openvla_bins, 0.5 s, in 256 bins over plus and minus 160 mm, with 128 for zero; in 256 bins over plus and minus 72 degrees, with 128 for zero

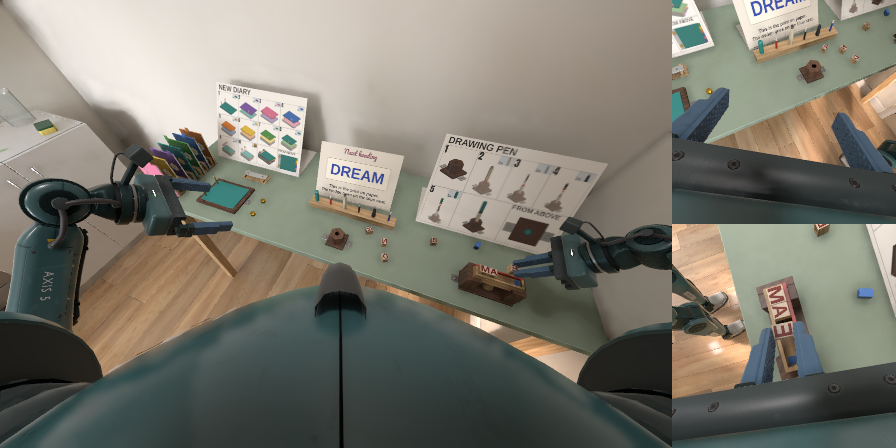R 458 111 556, -47 34 81, 43 -72 55, 21. L -258 -38 474, 58 -4 82, 58 72 -38, 110. Base. Camera 647, 0 -61 -79

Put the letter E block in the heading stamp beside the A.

125 138 142 129 123 124 0 128 128 128 128 128 128 255 128 128 128
